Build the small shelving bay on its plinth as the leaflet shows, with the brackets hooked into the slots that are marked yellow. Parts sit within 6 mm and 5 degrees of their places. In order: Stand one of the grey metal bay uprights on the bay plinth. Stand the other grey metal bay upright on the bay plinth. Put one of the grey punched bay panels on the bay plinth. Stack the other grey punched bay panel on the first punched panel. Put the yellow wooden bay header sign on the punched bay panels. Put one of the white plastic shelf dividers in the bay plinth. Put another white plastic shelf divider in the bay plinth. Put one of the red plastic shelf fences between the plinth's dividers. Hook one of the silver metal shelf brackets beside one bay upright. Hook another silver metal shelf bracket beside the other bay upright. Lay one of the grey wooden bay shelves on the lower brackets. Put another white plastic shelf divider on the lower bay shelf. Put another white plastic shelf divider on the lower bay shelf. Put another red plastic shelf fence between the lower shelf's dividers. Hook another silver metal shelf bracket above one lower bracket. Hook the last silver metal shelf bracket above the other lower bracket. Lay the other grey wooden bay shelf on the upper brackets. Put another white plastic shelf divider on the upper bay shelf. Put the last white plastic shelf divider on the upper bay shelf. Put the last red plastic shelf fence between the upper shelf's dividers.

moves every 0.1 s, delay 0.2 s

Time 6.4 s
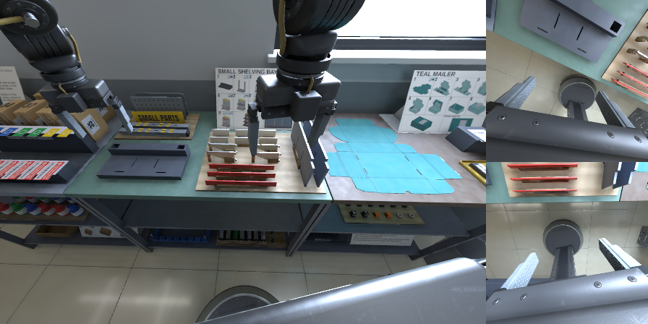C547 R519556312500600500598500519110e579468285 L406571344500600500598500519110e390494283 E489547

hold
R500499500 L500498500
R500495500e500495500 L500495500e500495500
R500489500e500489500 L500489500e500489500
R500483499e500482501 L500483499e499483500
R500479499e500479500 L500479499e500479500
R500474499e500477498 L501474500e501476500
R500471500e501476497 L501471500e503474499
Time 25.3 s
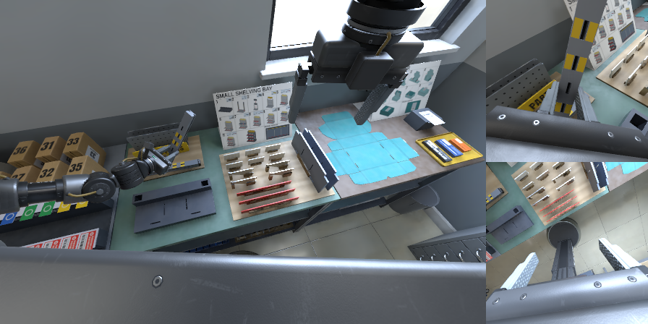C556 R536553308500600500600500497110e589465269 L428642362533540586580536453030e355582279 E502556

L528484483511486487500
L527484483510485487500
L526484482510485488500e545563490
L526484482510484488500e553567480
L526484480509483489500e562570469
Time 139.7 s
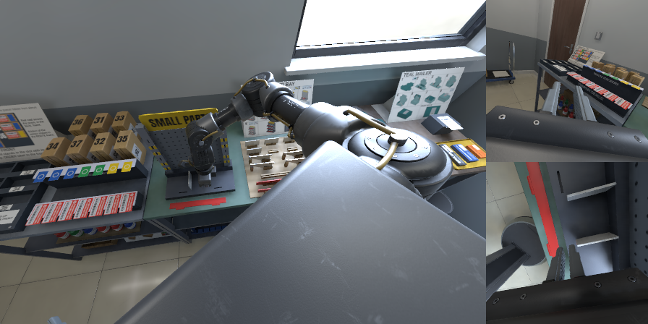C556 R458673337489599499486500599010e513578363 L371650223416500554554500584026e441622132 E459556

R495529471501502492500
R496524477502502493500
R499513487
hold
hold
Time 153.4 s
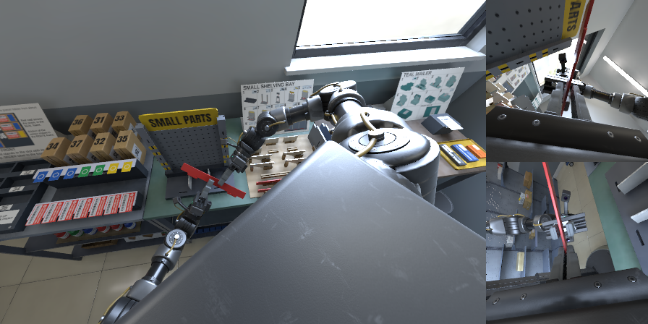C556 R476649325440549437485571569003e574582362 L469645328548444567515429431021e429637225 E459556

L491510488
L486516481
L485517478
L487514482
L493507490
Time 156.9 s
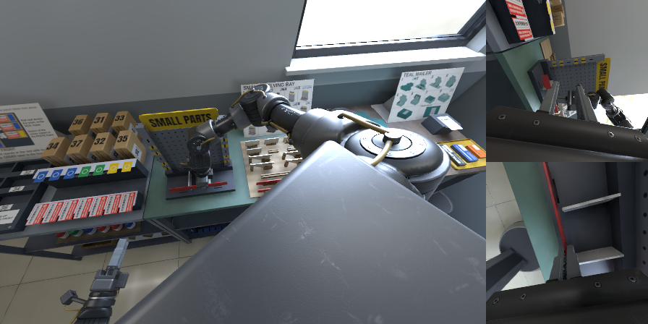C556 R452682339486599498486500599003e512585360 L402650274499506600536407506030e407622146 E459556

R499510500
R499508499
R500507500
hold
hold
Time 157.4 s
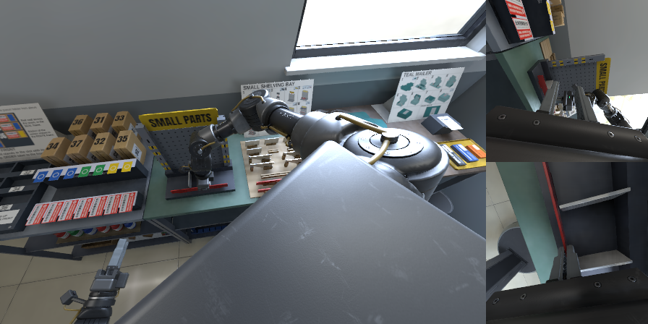C556 R452688339486599498486500599003e512589358 L402650274499506600536407506030e407622146 E459556

R500502500
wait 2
R500502500500500500510
R500502500500500500507
hold
R500501500
hold
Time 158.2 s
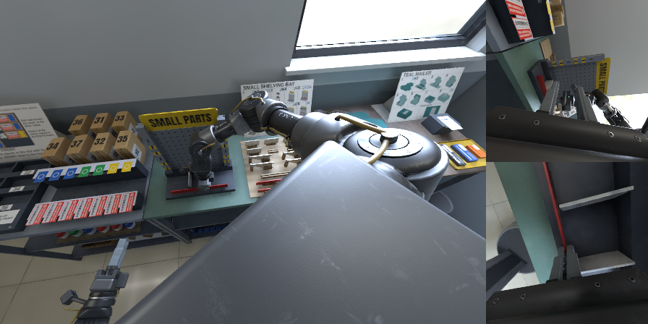C556 R452689339486599498486500599013e512589358 L402650274499506600536407506030e407622146 E459556

hold
hold
hold
R502487501
R503477501e503484509
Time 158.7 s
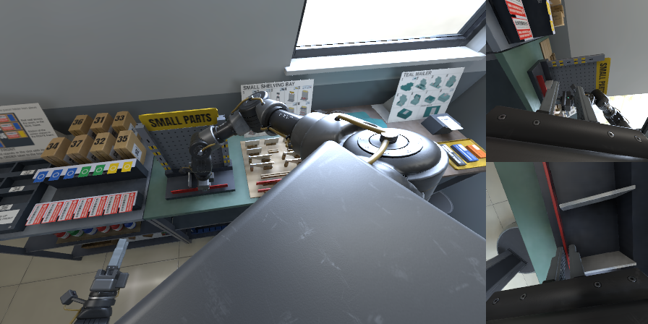C556 R452689339486599498486500599010e512589358 L402650274499506600536407506030e407622146 E459556

R503479501
hold
hold
hold
hold
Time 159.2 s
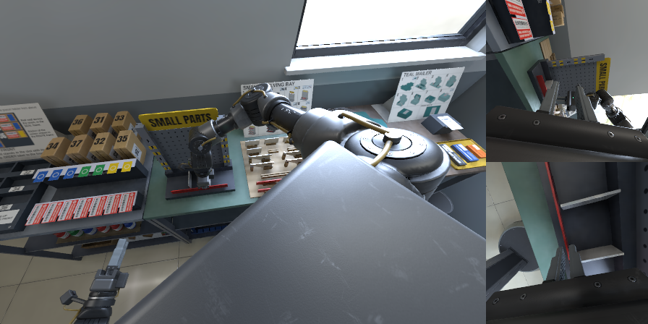C556 R453682340486599498486500599010e513584361 L402650274499506600536407506030e407622146 E459556

hold
R502500500 B500500501
R503500501500501500500 L500500499 B500500505
R504500502 L498500496499499500500 B500500510
R504500502500501500500 L497500493499498500500 B500500514
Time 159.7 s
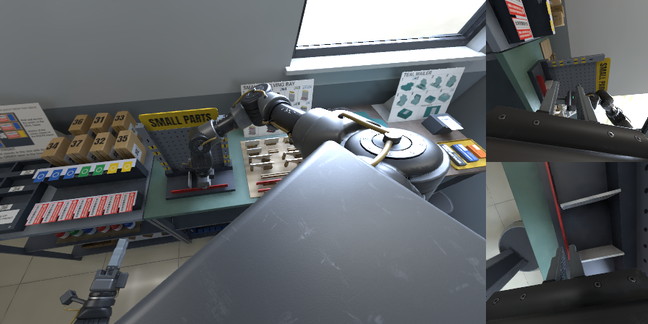C556 R454683340486599498486500599010e513584361 L402650274499506600536407506030e407622146 E459556

R506500502500501500500 L496500492500498500500 B500500517
R509500503500502500500 L497500493500498500500 B500500520
R511500504500503500500 L498500494 B500500520
R513500506500503500500 L499499497 B500500519
R514500506500503500500 L500500500 B500500516
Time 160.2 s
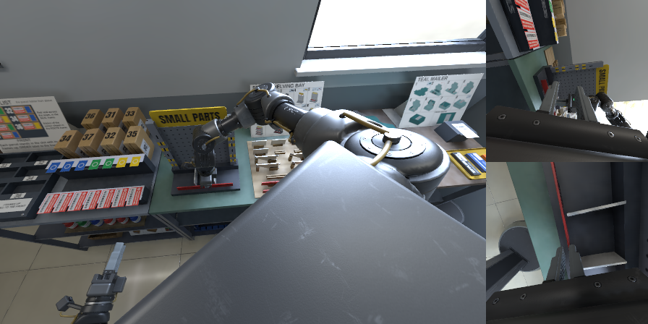C556 R457683341486599499489500599010e517584362 L401650271496507600536407508030e408620143 E459556

R514500506500503500500 L501500503 B500500513
R513500505500503500500 L502500505500501500500 B500500508
R511500504500503500500 L503499507
R510500503500503500500 L504500508500502500500
R508500503 L504500507500502500500
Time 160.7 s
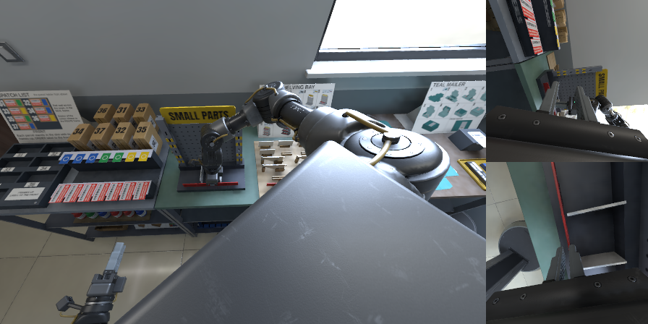C556 R464683344486599499494500600010e524584364 L401650273497507600536407508030e408621144 E459556

R506500502 L502500505
L501500502
hold
hold
hold
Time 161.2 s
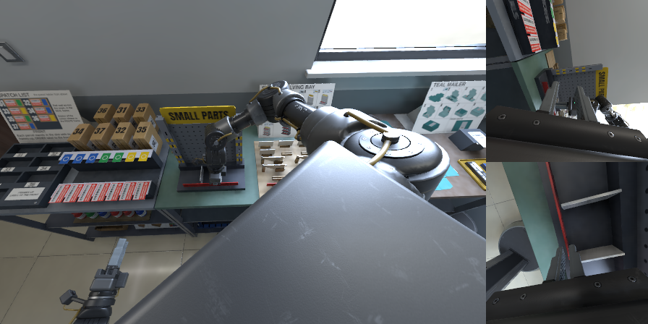C556 R466683344486599500496500600010e526584364 L402650275498507600536407507030e407622146 E459556

R509487496502499501516
R519475493504498502500
R535469498505498502500
R546473506505498501500
R554480515505498498500
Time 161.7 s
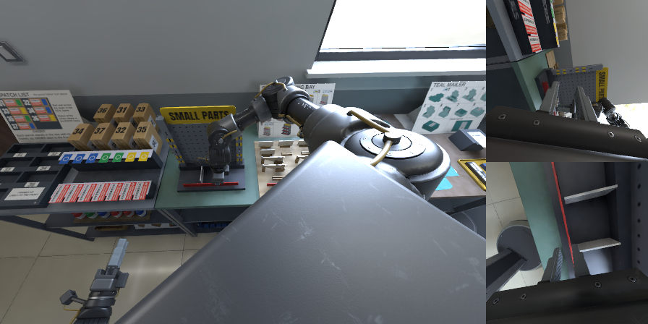C556 R475674343484599504494495600026e533580367 L402650275498507600536407507030e408622146 E459556

R556486522505498496500e547481507
R557491527503499494500e544481503
R556494530502500492500e543483501
R554496532501501490500e535485499
R553498534500502488500e528486499
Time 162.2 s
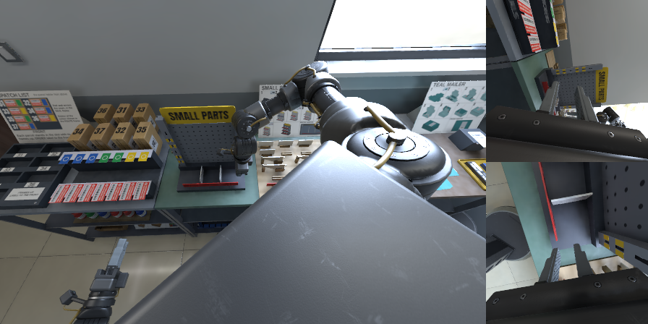C556 R500668353491599510491489599026e556572370 L402650274498507600536407507030e407622146 E459556

R552499537499502486500e520487499
R551501539498503484500e511489500
R548504541497503482500
R544508540496504481500
R535517532496504482500
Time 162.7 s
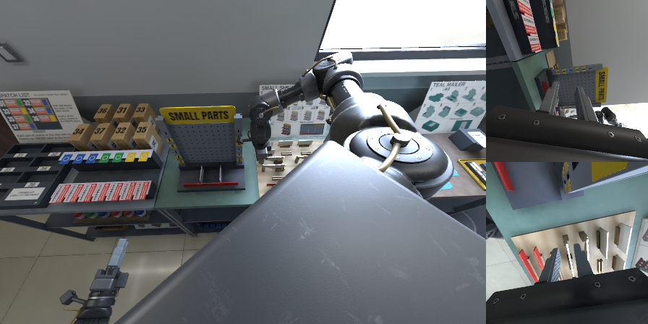C556 R525668372515599508493493600026e564566370 L402650275498507600536407507030e407622146 E459556

R524524522497503484500
R513520510498502489500
hold
R500502500
hold
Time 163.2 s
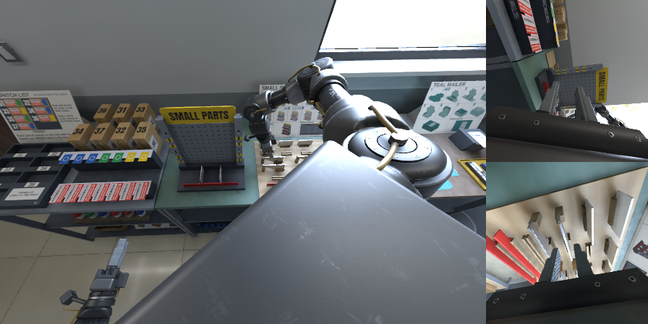C556 R536676381536593501497500600026e555571370 L402650274498507600536407507030e408622146 E459556

hold
hold
R499500500
hold
hold
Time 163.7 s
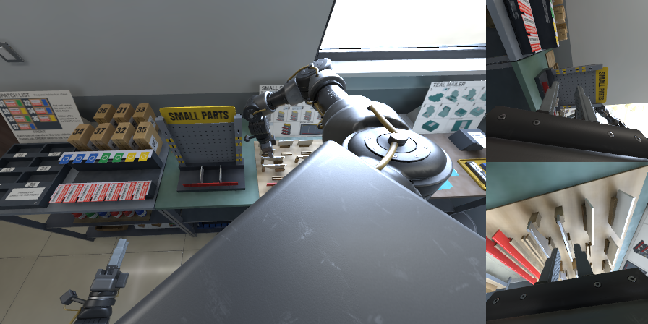C556 R536676381536593501497500600026e555571370 L402650274498507600536407507030e407622146 E459556

hold
R499500500
hold
hold
hold
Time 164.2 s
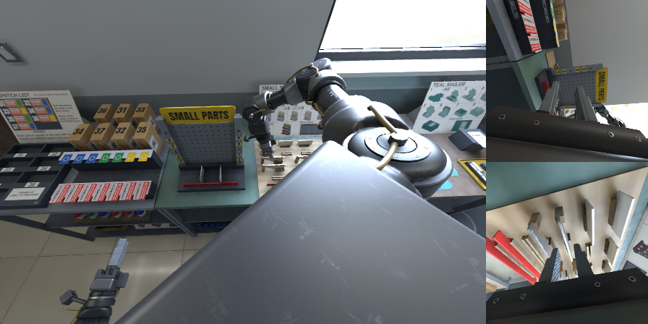C556 R536676381536593501497500600026e554571370 L402650275498507600536407507030e407622146 E459556

R505512500
R510524500
R512528500
R509523500
R505513500
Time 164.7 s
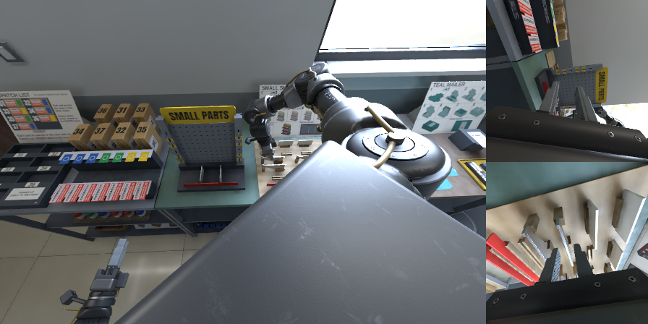C556 R539683382536593501497500600026e554576369 L402650275498507600536407507030e407622146 E459556

hold
R500500500
R500500500500500500475
hold
hold
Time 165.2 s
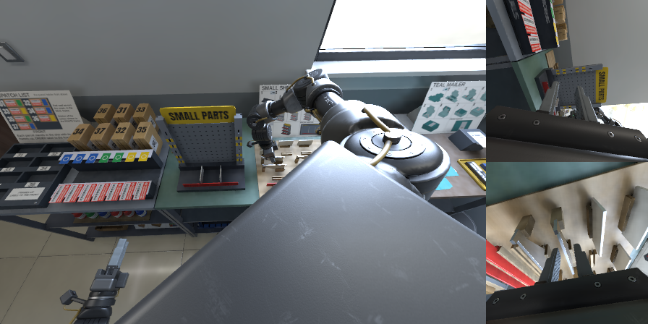C556 R540686382536593501497500600020e554578368 L402650275498507600536407507030e407622146 E459556

hold
hold
hold
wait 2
R500487500
R500474500500499501500
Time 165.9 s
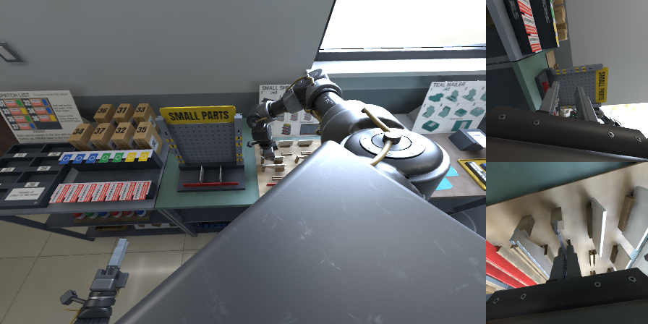C556 R540687382536593501497500600003e554578368 L402650275498507600536407507030e407622146 E459556

R499464499500498501500e514475505
R499463497500496501500e515474504
R493460488501490503500e514470504
R487461477501485504500e513471503
R477466468502481505500e499473504
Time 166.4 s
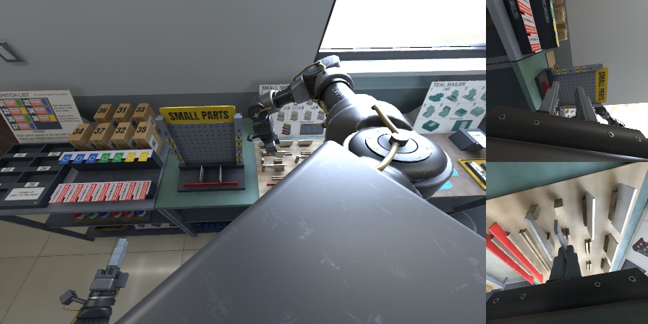C556 R539671380533594504490499599003e561567370 L402650274498507600536407507030e407622146 E459556

R468474464502481505500e482479505
R459482465502481504500e467487506
R452488469502481503500e453490506
R448493474502481503500e443492503
R446495478502481502500e438494499
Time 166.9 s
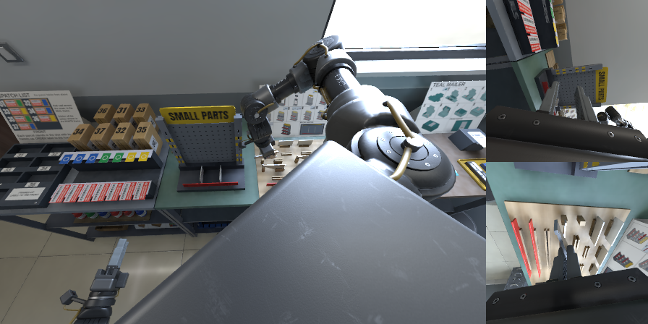C556 R522659364522596517459493591003e551558373 L402650275498507600536407507030e407622146 E459556

R445498481502481501500e439500495
R443500482502481501500e436496491
R443502485503481501500e436495486
R442502488503481501500e441495483
R441503489503481500500
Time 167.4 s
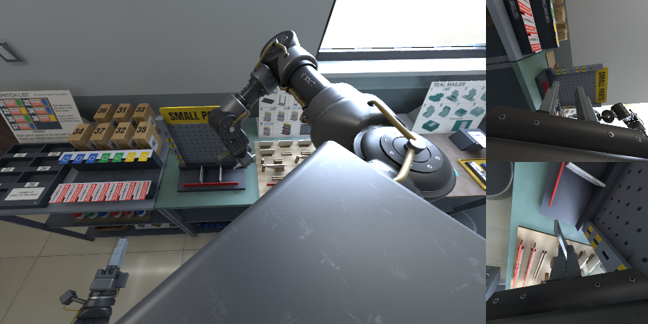C556 R495658355513596527432489573003e520555370 L402650275498507600536407507030e407622146 E459556

R441504490502481499500
R442505491502481498500
R442504493502481498500
R441505493502481498500
R441505493502481498500
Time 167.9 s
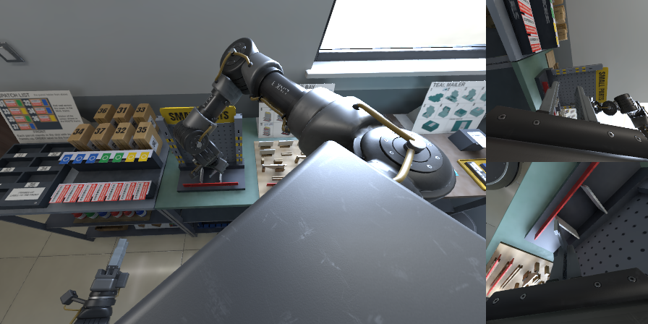C556 R466660350506594533413489547003e496557359 L402650275498507600536407507030e407622146 E459556

R442506494502482497500
R442506496502481496500
R443507497501481496500
R445507500500481495500
R453507507500482495500
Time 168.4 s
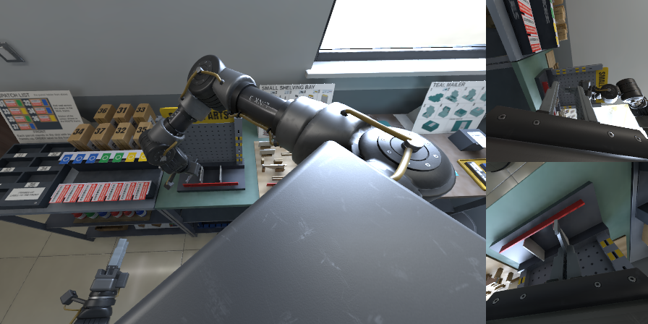C556 R438664348500593536402494517003e478561345 L402650275498507600536407507030e407622146 E459556

R465507513500485496500e485515480
R481505512500491498500e496513492
hold
hold
hold
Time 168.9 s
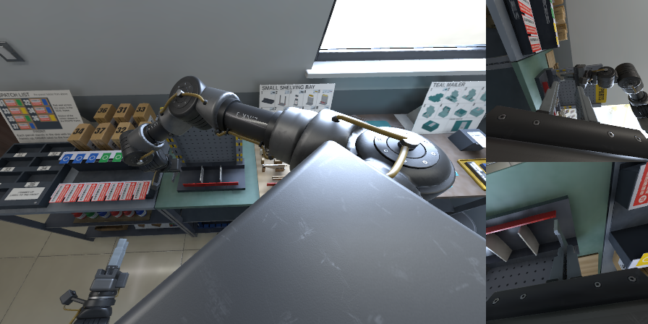C556 R423666351499593536400500496003e472565336 L402650275498507600536407507030e408622146 E459556

R501500500
hold
hold
hold
hold
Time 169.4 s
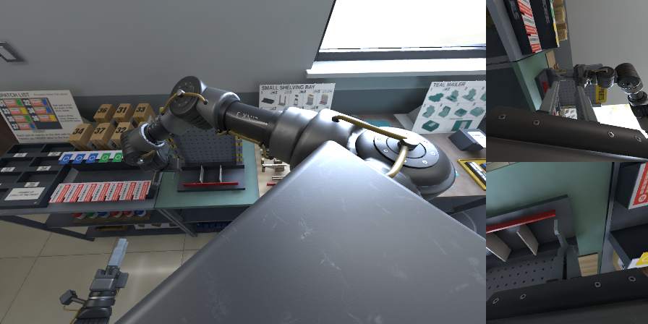C556 R423666351499593536400500496003e472565336 L402650275498507600536407507030e407622146 E459556

R502500501
hold
hold
hold
R501500502501500500500
R502501503
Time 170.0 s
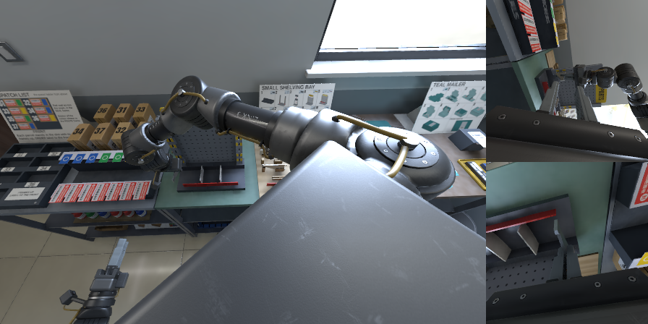C556 R423666352499593536400500496003e472565337 L402650275498507600536407507030e407622146 E459556

R502501505501500500500
R501500507
R500499508
R500499509
R501500506
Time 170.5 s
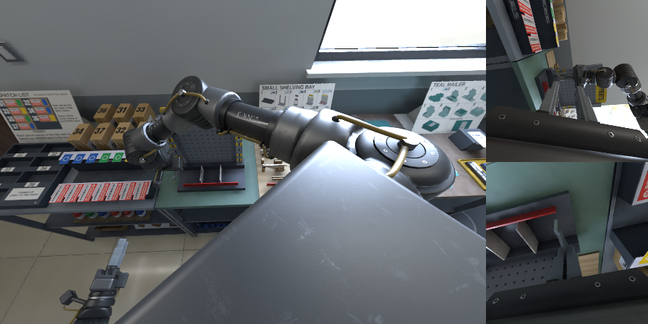C556 R423666354498593537400500496003e473566337 L402650275498507600536407507030e407622146 E459556

hold
hold
R501502500
R501504500
R501507501
R501508501
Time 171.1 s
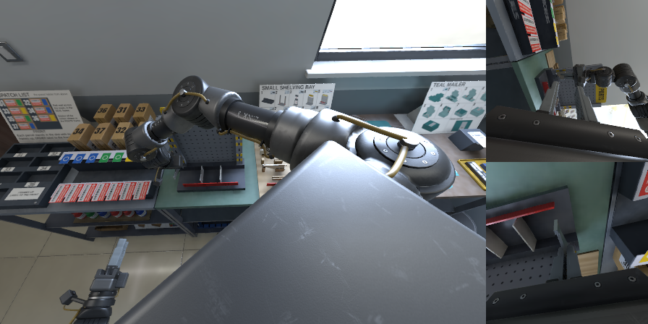C556 R423667356498593537400500496003e473566337 L402650275498507600536407507030e407622146 E459556

R501509501
hold
hold
hold
hold
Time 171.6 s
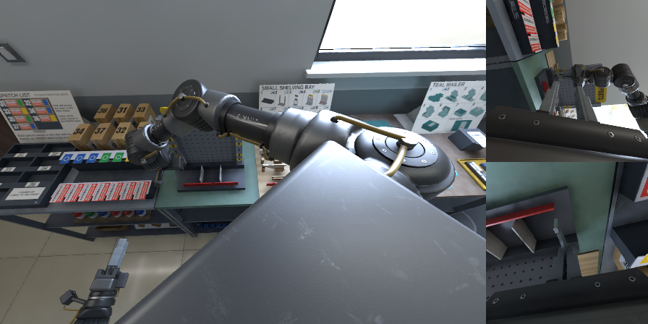C556 R423668356498592538400500496003e472567337 L402650275498507600536407507030e407622147 E459556

R501500501
R501495498
R501494493
R502496488
R502498488
hold
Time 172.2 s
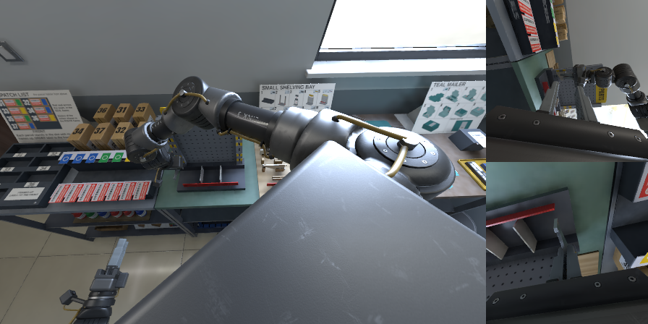C556 R424667353498593537400500496003e473566337 L402650274498507600536407507030e407622145 E459556

hold
hold
hold
hold
hold
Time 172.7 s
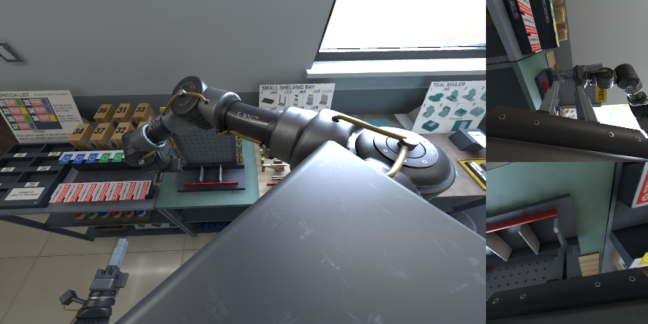C556 R424666351499593537400500496003e472566337 L402650274498507600536407507030e407622146 E459556

hold
hold
R499500500
hold
hold
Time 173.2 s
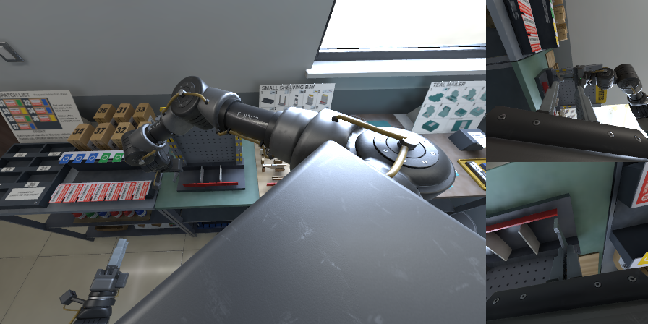C556 R424666351499593537400500496003e472566337 L402650275498507600536407507030e407622146 E459556

R500499499
hold
hold
R500501502499500500500
R500501503497500500500
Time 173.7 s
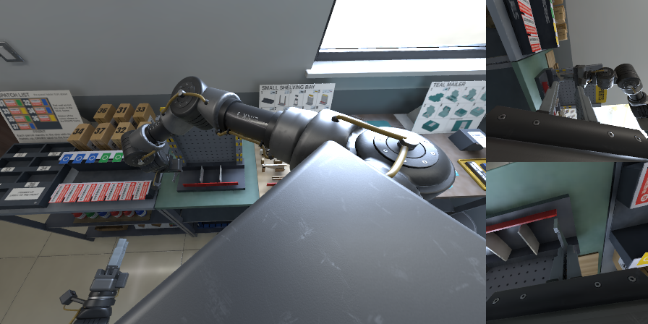C556 R423666351499593537400500496003e472566337 L402650275498507600536407507030e407622146 E459556

R500501505
R500500506
R500500508
R500500508
hold
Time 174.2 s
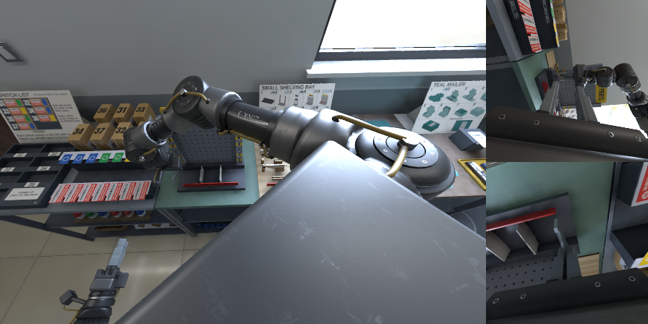C556 R423667354499594534400500496003e473566338 L402650275498507600536407507030e407622146 E459556

hold
R500499500
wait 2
R500502500
R500504500
R500506500
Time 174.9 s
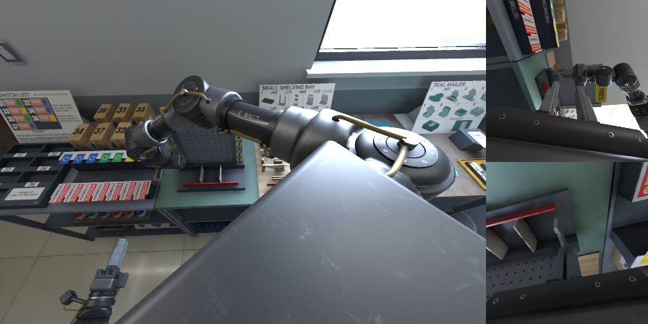C556 R423667355499594534400500496003e473566338 L402650275498507600536407507030e407622146 E459556

R500506500
hold
R500506501
hold
hold
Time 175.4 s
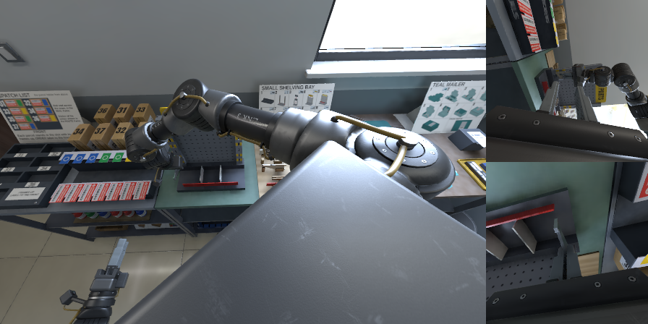C556 R423668356499593536400500497003e472567337 L402650275498507600536407507030e407622147 E459556

hold
R501500499
R501496497
R501496492
R501496488
R501498489
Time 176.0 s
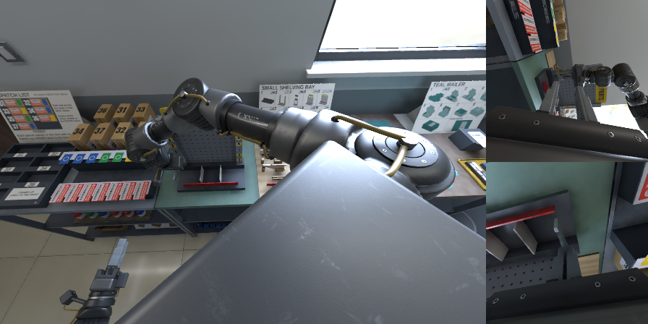C556 R423667353499594534400500497003e473566337 L402650274498507600536407507030e407622145 E459556

R500499494
hold
hold
hold
hold
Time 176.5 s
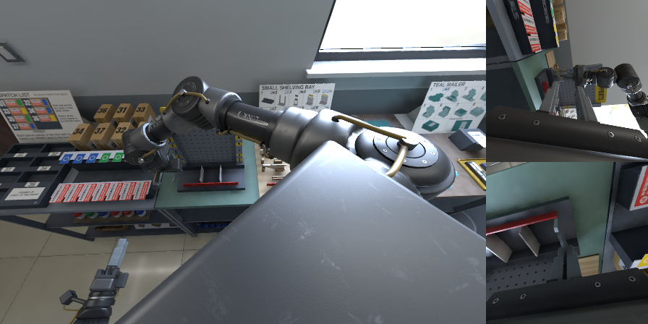C556 R423667351499594534400500496003e473566337 L402650275498507600536407507030e407622146 E459556

hold
R500499501499499500500
R500498502497499500500
R501498504497500500500
R501499504497500500500
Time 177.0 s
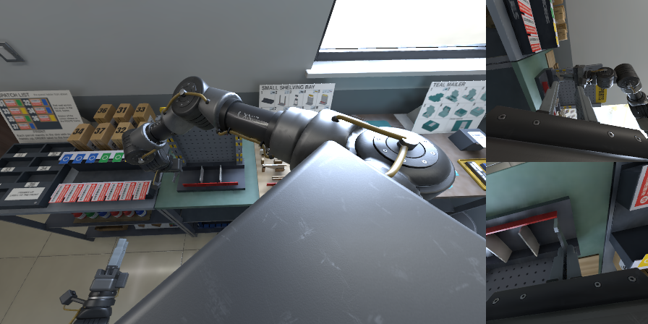C556 R423667351498594534400500496003e473566338 L402650275498507600536407507030e407622146 E459556

R501499505
R500499506
R500500507
R500500508
hold
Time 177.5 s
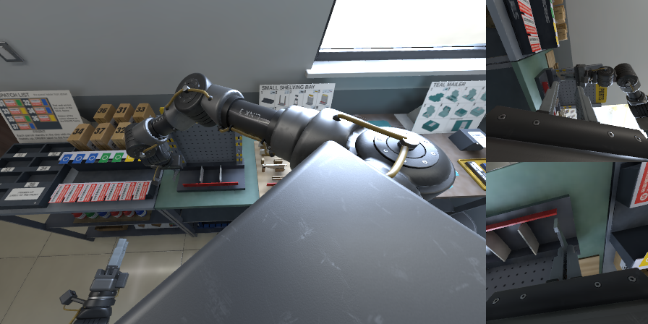C556 R423666353498595530400500496003e474565339 L402650275498507600536407507030e407622146 E459556

hold
hold
hold
R500502500
R500503500
R500505500
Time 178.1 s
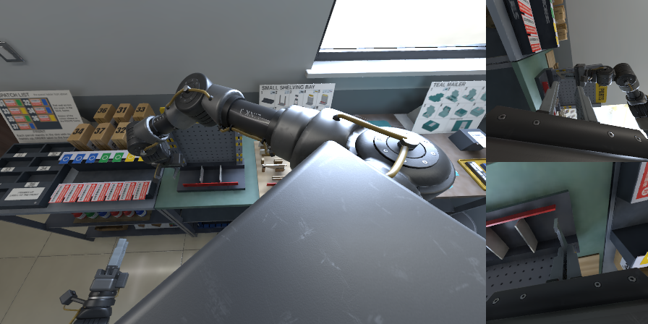C556 R423666355498595530400500496003e474566339 L402650275498507600536407507030e407622146 E459556

R500505500
R500505500
R500505500
hold
hold
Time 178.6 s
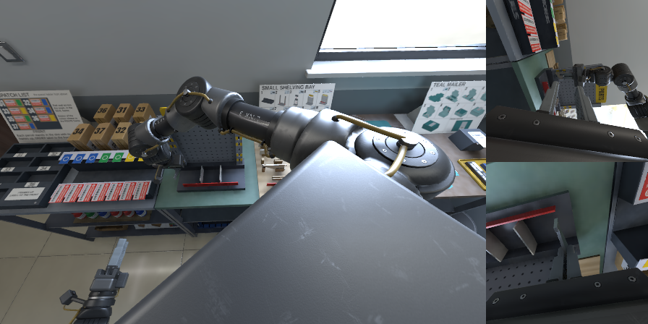C556 R423669355498595530400500496003e474568338 L402650275498507600536407507030e407622146 E459556

hold
hold
R500501500499500500523
hold
hold
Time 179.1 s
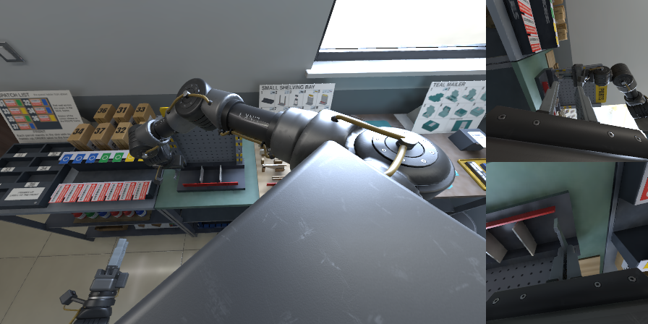C556 R423669355498595531400500496003e474568338 L402650275498507600536407507030e407622146 E459556

hold
hold
hold
R501486496
R502474492500501500500
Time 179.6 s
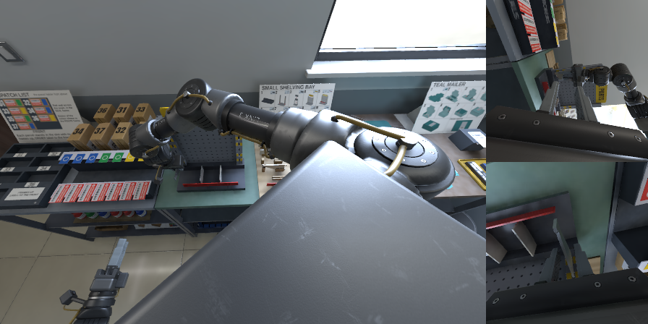C556 R423669355498595530400500496026e474568338 L402650275498507600536407507030e407622146 E459556

R510469491500506502500
R521476493499513504500
R534485496498517505500
R544494498498519505500
R550500499498519505500
